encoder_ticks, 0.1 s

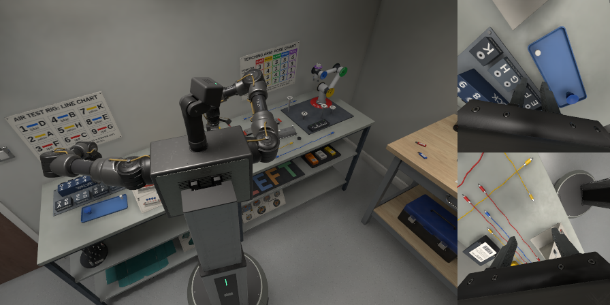R joints 104 14 -111 104 -70 9 -85, 494 -103 256, 0 0 -100, -100 10 0, 71. L joints 86 68 -115 87 -62 0 -14, 443 562 117, 0 0 -100, -84 55 0, 28. Torso joints 890. Base. Camera -660 -3 1248, 72 -10 -69, -21 -98 -7
3231,2204,787,3230,1253,2152,1079,71,3032,2816,744,3035,1341,2049,1894,28,890,0,0,2048

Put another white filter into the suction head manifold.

3231,2208,787,3233,1254,2151,1077,71,3033,2814,744,3035,1339,2048,1896,28,890,0,0,2093
